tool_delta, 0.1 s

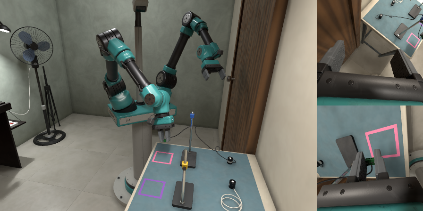R 35 471 812, 14 92 -36, -92 26 30, 19. L 324 240 1113, 22 64 -73, -95 -2 -30, 94. Camera 573, 0 35 94, 100 -1 0

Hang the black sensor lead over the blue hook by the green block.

R496521535498502503483 L500500500
